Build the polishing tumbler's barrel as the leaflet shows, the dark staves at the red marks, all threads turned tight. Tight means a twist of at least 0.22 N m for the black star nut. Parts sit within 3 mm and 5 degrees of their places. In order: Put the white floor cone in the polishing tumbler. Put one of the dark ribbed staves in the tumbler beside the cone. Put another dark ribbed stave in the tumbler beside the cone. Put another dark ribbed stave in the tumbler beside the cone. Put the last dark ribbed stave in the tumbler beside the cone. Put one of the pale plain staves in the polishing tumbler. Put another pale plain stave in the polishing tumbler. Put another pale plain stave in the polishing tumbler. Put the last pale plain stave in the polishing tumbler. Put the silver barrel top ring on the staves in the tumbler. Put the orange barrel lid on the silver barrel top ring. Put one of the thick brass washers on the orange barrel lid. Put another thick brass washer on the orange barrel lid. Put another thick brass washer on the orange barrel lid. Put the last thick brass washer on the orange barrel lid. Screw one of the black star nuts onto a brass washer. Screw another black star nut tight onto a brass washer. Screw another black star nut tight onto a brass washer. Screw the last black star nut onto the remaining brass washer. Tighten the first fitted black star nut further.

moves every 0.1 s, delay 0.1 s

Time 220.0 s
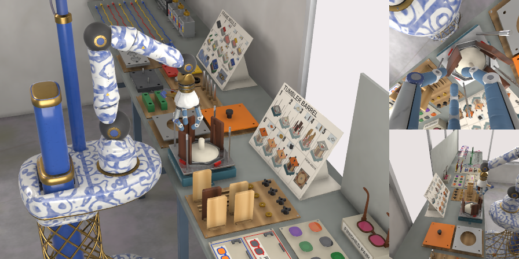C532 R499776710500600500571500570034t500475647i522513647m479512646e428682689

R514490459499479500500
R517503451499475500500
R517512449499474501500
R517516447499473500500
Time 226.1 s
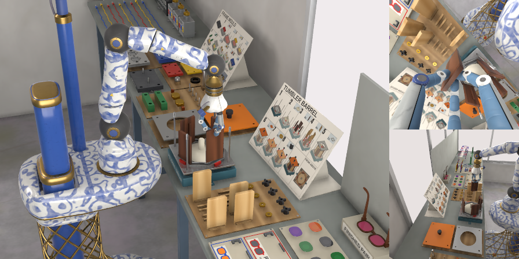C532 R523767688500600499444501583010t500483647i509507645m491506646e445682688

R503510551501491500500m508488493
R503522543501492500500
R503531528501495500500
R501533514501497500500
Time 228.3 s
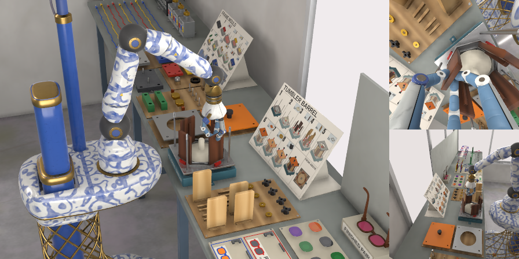C532 R524790711503600500434502575008t500482647i508505644m492505645e455684693

hold
Rt500509496i499496498m503495497
Rt500500501i499500500m501500500
Rt500499500i501500500m499500500
Rt500499500i502500500m498500500
Rt500498499i503501500m497501500
Rt500498499i503501500m497501500
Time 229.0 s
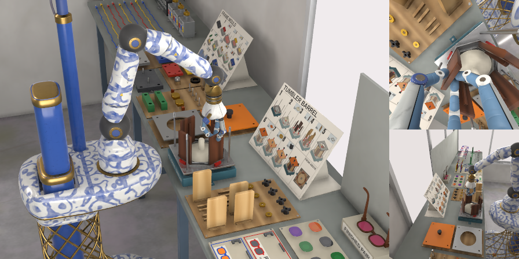C532 R524790711503600500434502575012t500480648i509506644m491506645e455684693

Rt500496499i508504501m491504501
Ri508504502
Rt500499500
Rt500502500
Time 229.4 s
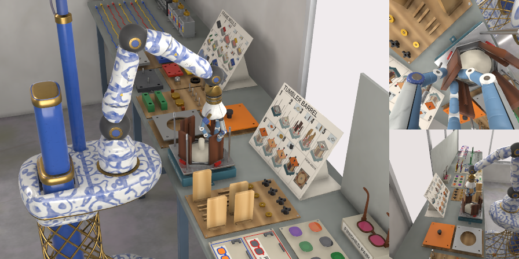C532 R524790711503600500434502575025t500476647i516509645m484510646e455684693

Ri502501501
Rm499501500
hold
hold
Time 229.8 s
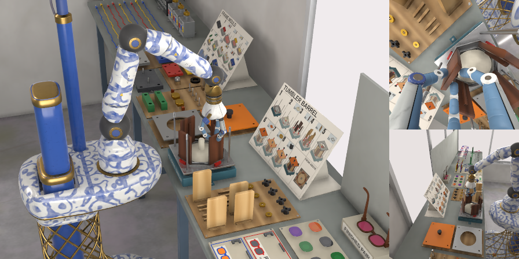C532 R524790711503600500434502575027t500478647i519511647m482511646e455684693

hold
R500494500t500497500i503502500m497502500
R500487499
R499477497
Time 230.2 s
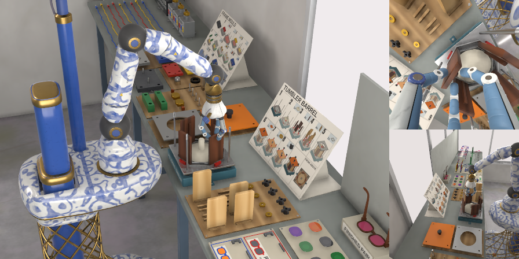C532 R524788711503600500434502575030t500477647i520511647m480512646e455684692

R497471493500502501500
R494480482500505501500
R490495469500509501500
R486507457500512501500
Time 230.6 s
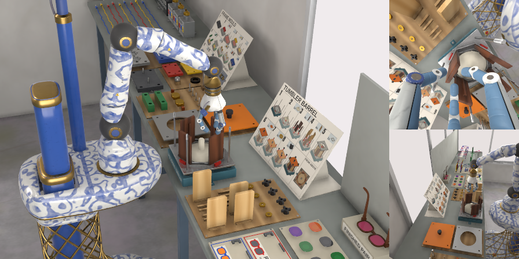C532 R522779705503600500438502579034t500475647i522512647m479513646e449683691

R484513449500514501500
R482516445500515502500
R482517447500514502500
R486522458500512501500
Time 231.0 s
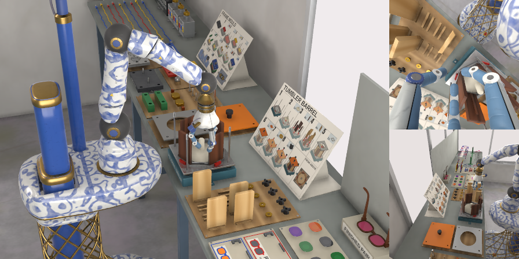C532 R516785683501600501457500590034t500475647i522512647m479513646e445682688

R491527473499508501500
R496523486
R499515495499501500500
R500508500
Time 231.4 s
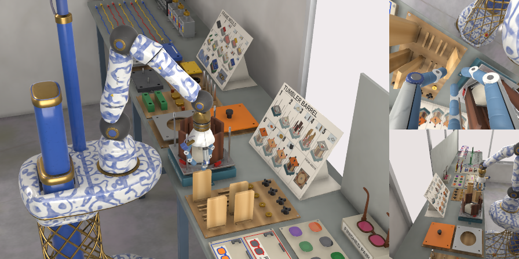C532 R513795672500600501466499594034t500475647i522512647m479513646e449683686

hold
R500500500
hold
R500500500
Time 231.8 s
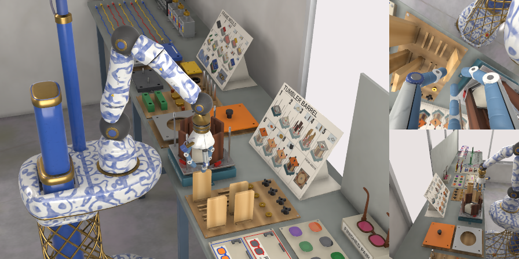C532 R512796672500600500466500594034t500475647i522512647m479513646e450683686

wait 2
R500503500
R501508500
R501513500
R500516500
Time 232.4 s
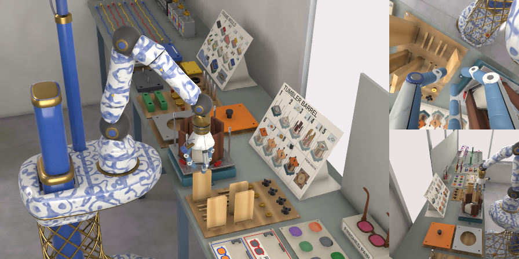C532 R513798672500600500466500594034t500475647i522512647m479513646e452683686

R500514500
R500509500
hold
hold
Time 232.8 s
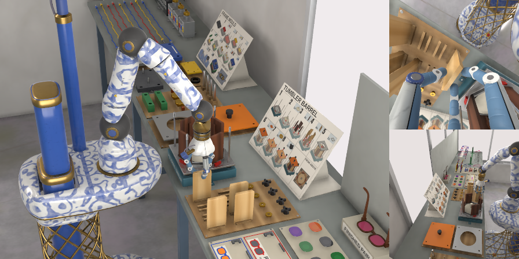C532 R513804672500600500466500594034t500475647i522512647m479513646e456684685

R500500500t500503500i497498500m502499500
Rt500505500i495497500m504498500
Rt500505500
R500500500t500505500i495497500m504497500
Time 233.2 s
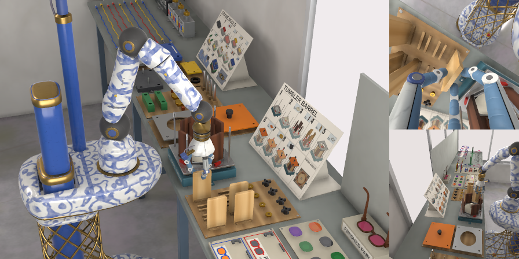C532 R513804672500600500466500594029t500478647i520511647m480512646e456684685

Rt500505500i495497500m504497500
Rt500505500i495497500
Rt500505500i495497500m504498500
Rt500500499i500500499m504497500
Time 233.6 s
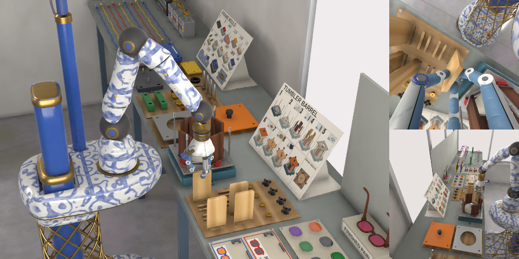C532 R513804672500600500466500594019t500483647i514509647m484509647e456684685

Rt500499499m504497500
Rm505496499
Rm505496500
Rt500504499i496497499m504497498
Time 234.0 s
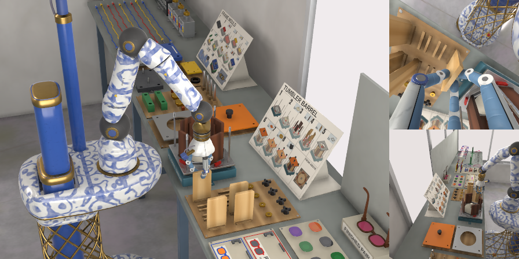C532 R513804672500600500466500594017t500482647i514509646m488508647e456684685

Rt500510496i490494495m508495494
Rt500514493i485491491m513491490
Rt500514493
Rt500514493i492491495m509490494
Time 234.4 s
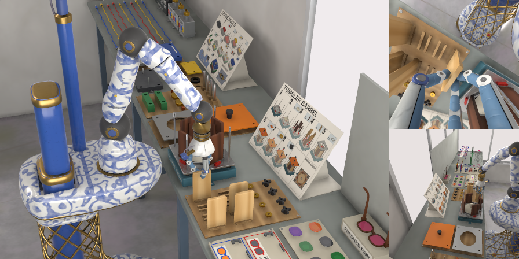C532 R513804672500600500466500594008t500484646i508507644m493507644e456684685

Ri494491496m508490494
Rt500513494m507489494
Ri494491495
R500499500
R500494500i495490495m507489494
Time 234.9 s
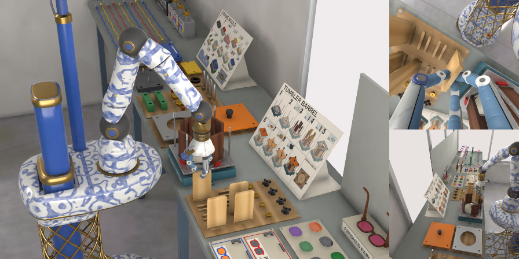C532 R513804672500600500466500594007t500483646i507506644m493506644e456684685

R500487500
R500477501501502500500m506488494
R500469504501506500500
R500470514500519500500
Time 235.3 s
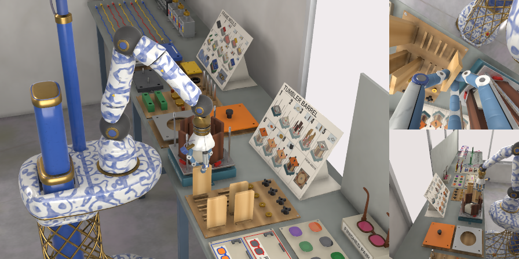C532 R513796673500600501469499595007t500483647i507506644m494505644e452683686

R501475524500532500500t500515493i496491496m505489495
R501479529500540501500
R501480530500543501500
R501479531501544500500t500515492i497490496m504488495
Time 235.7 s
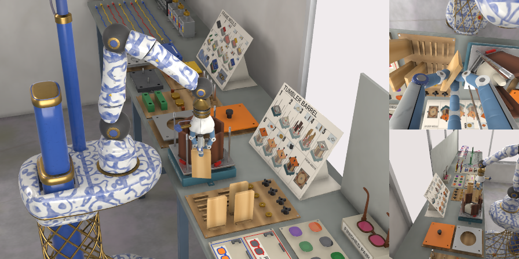C532 R513785683500600500518500598007t500483647i507505644m493505644e443682687

R501479532501545500500
R501480532501545501500
R501480531501544500500t500516492i498491497m503488496
R501480531501545500500
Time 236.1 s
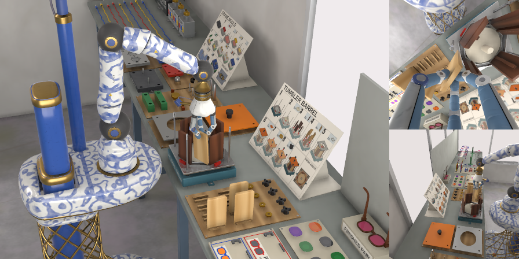C532 R513776697500600500576500565007t500482647i507505644m493505644e439682688

R500480532501545500500
R501480531501544501500t500514493i490493493m511492492
R501479531501545501500
R501480531500545500500
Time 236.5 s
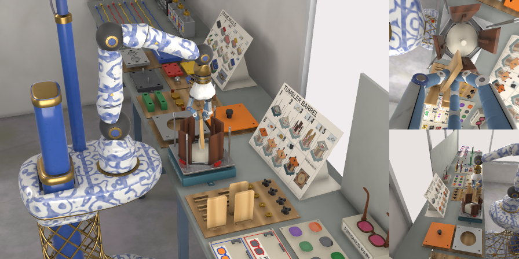C532 R513767711500600500600500503007t500483647i507505644m494505645e437682689

R501480531500544500500
R501480532501545500500
R501480531501545500500
R501480531501545500500
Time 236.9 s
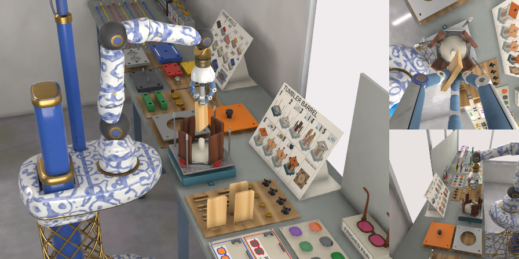C532 R512758725500600500579500439007t500483646i507506644m494506644e440682691

R501480531500544500500
R501481530500543500500
R501485528501540500500
R501498523501532500500
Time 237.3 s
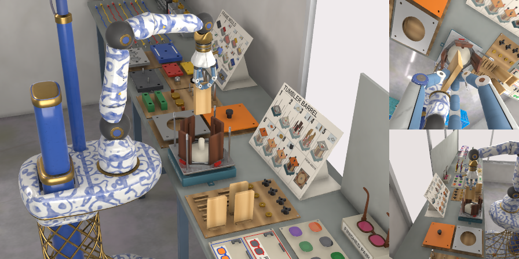C532 R512749740500600500518500402007t500483646i507506644m494506644e446682694

R500510516500523500500
R500513508500513500500i492492494m509490493
R500511502
R500507500
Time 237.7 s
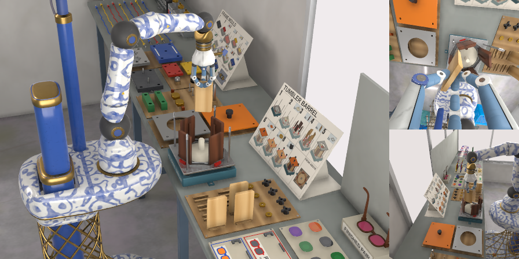C532 R512754745500600500495500400007t500483646i507506644m494506644e449683695

hold
R500500500
hold
hold
R500502499503501499500
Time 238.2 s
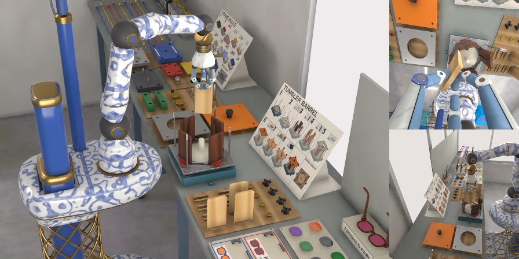C532 R512755745500600500496500400007t500483646i507506644m494506644e449683695

R500505498505501499500
R499509498504501499500
R500513500
R500519500501500500500
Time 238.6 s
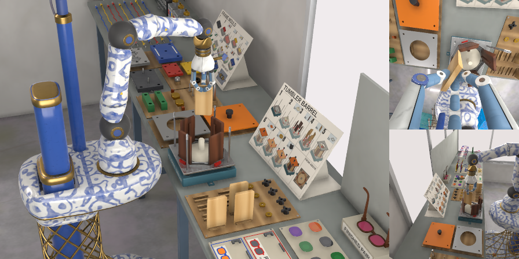C532 R512758744501600505494505400007t500483646i507506644m494506644e447683694

R500526500
R500532500i492491494m508489493
R500536500
R500536499
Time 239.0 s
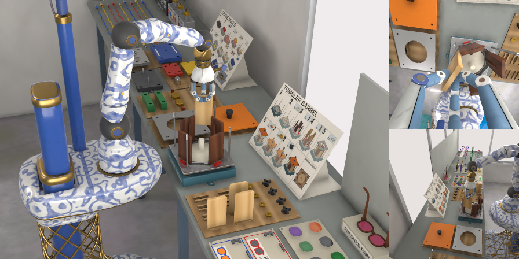C532 R512771745501600506494506400006t500483646i507505644m494505644e449683695

R499533498
R499526498
R500520497
R500514497
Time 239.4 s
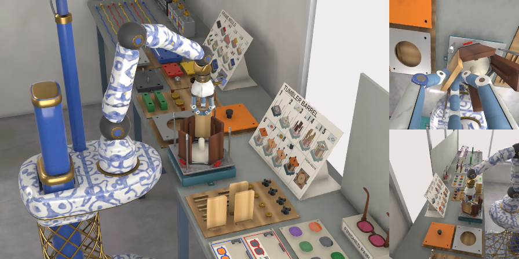C532 R512785744501600506494506400006t500483647i507505644m494505644e455684697

R500510499
R500508500
R500507500
R500504500
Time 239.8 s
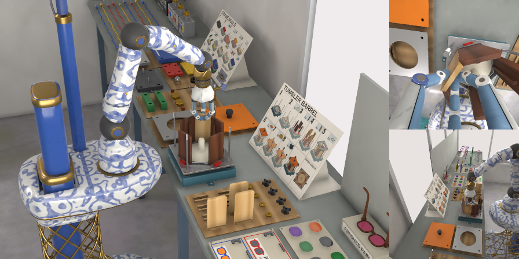C532 R512789743501600506494506400006t500483647i507505644m494505644e456685698

R499502500
hold
hold
hold
Rt500507497i496495497m504494497
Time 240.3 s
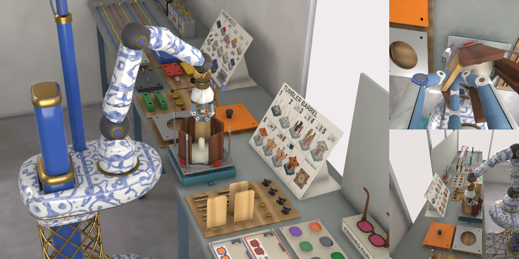C532 R512790743501600506494506400006t500483647i507505644m494505644e457685698

Rt500501500i499500500m501500500
Rt500499500i501501500m499501500
Rt500499500i501501500m499501500
Rt500498499i502501499m498501499
Rt500498500i503501500m497501500
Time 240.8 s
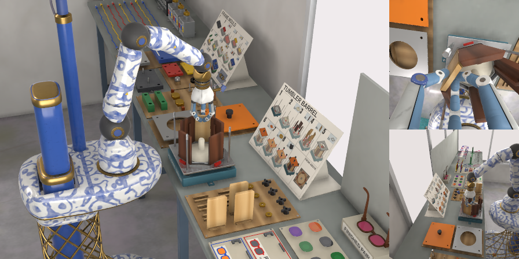C532 R512790743501600506494506400011t500480647i508507644m493507645e457685698

Rt500496499i508503501m490504500
Rt500497500i508503503m490504502
Rt500500499i507503502
Rt500501500
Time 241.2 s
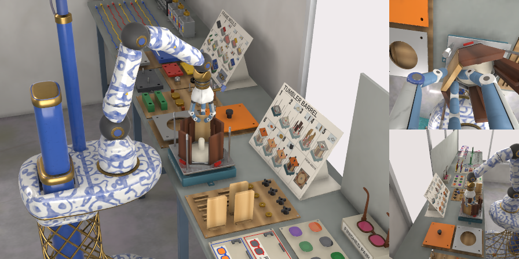C532 R512790743501600506494506400024t500476647i515509645m484510645e456685698

Ri503501501m498501501
hold
Rm499500500
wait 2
R500494500t500497500i503502500m497501500
R501487499
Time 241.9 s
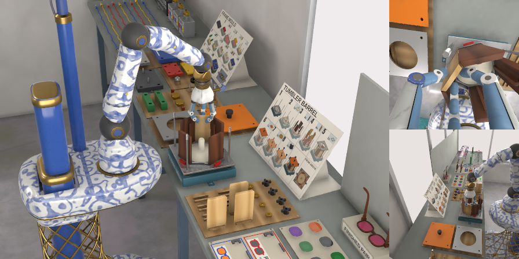C532 R512790743501600506494506400027t500478646i518511647m481511646e456685698

R501477497500497500500t500498500
R502470493500492500500
R505476483500480499500
R509487472499468498500
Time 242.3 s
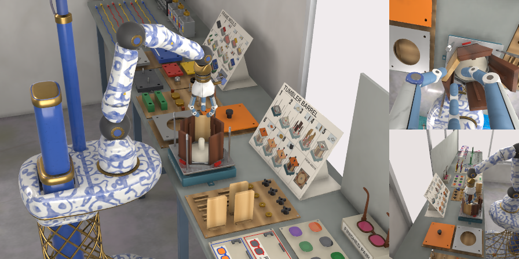C532 R513781742501600506500506400033t500475647i521512647m479512646e452684696

R513496465498461498500
R514501462498457498500
R513503461499455498500
R513503461499455498500
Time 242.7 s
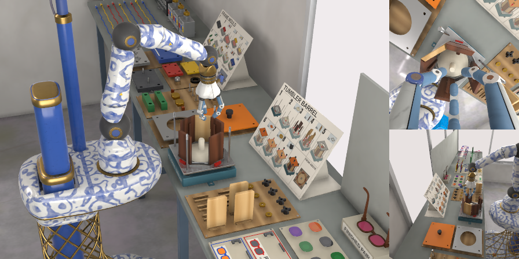C532 R519778726501600505561504421034t500475647i521512647m479512646e450683692

R513502461498454498500
R513502461498454498500
R513503461498455498500
R513503461498455498500
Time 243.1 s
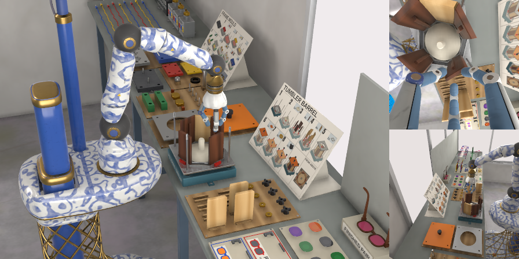C532 R524779711501600505595501470034t500475647i521512647m479512646e452683690

R513502462498455499500e511503489
R513502461498454499500
R514503460499454499500
R513503461499455499500
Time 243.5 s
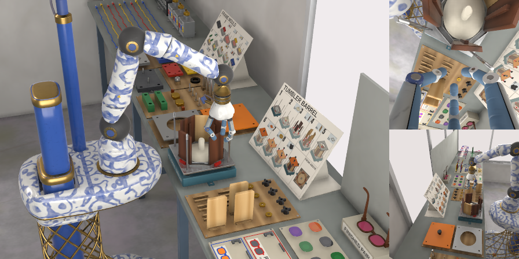C532 R531780693500600503593499538034t500475647i521512647m479512646e457684686

R513502461498455499500
R513502461498454499500
R513503462499455499500
R513504461499455499500
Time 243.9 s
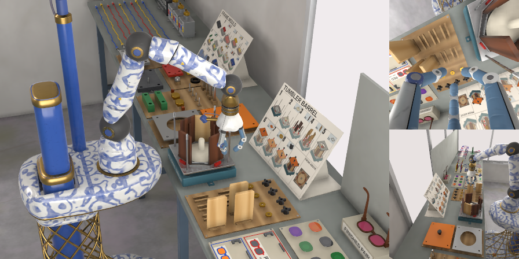C532 R537781676500600502547499588034t500475647i521512647m479512646e463687680

R513509463499457499500
R512515467499460499500
R508523475499470499500
R505528484499481499500
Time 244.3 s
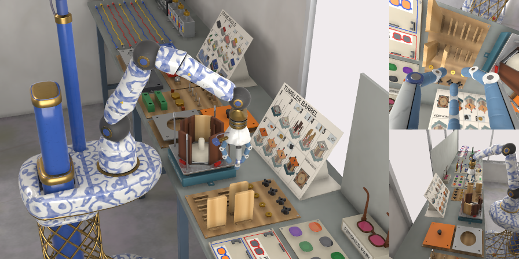C532 R544785660500600501483499599034t500475647i521512647m479512646e470691672

R503524493499491499500
R501516499499497500500
R499508500
hold
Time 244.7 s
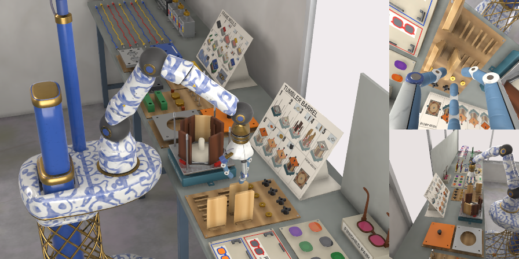C532 R545795656500600500466500594034t500475647i521512647m479512646e475694668

R500500500
hold
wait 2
R500503501
R500508501
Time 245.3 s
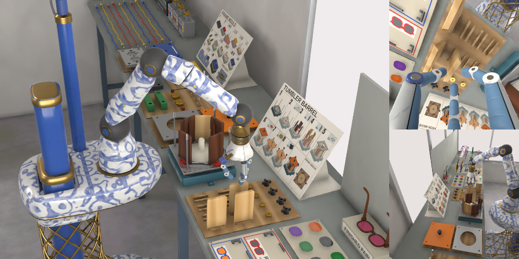C532 R545796656500600500466500594034t500475647i521512647m479512646e475694668

R500513500
R500516500
R500513500
R500508500
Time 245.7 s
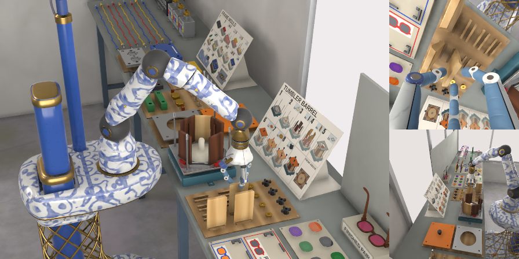C532 R545801656500600500466500594034t500475647i521512647m479512646e477696667

R500504500
hold
R500500500
Rt500503500i498498500m502499500
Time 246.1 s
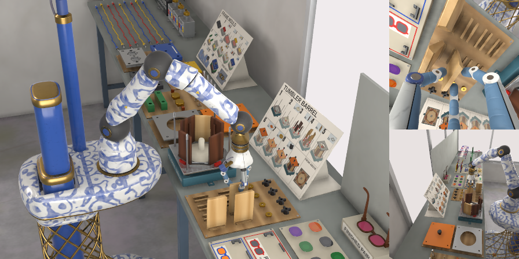C532 R545804656500600500466500594034t500475647i521512647m479512646e478697667

R500500500t500505500i496497500m504498500
Rt500505500i496497500m504498500
Rt500505500i495498500m504498500
R500500500t500505500i495498500m504498500
Rt500505500i495498500m504498500
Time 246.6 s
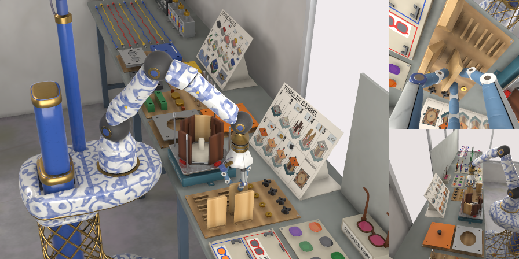C532 R545804656500600500466500594024t500480647i517510647m482510647e478697667

Rt500505500i495497500m504498500
Rt500499500i500499500m504497500
Rm505497500
Rm505496499
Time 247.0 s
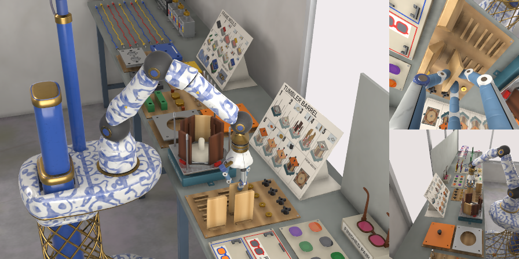C532 R545804656500600500466500594017t500483647i513509647m486509647e478697667

Rt500502499i499499499m501498499
Rt500508497i492495496m505496496
Rt500513495i486492493m511493493
Rt500515493i484490491m515490491
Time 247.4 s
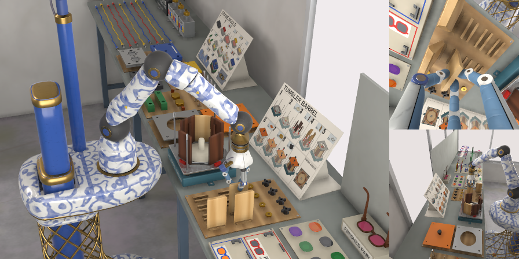C532 R545804656500600500466500594014t500482647i513508646m489507646e478697667

Ri489491493m512490492
Rt500515492i493491494m509490493
Rt500514493i493490494
Ri494490495m508489494
hold
R500499500
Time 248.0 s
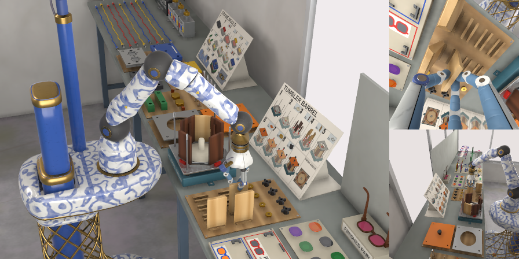C532 R545804656500600500466500594007t500484647i507506644m494506645e478697667

R500494500i494489494m507488493
R500488500500502499500
R500482500500510499500m506488494
R499479500500519500500i495490495m505489494
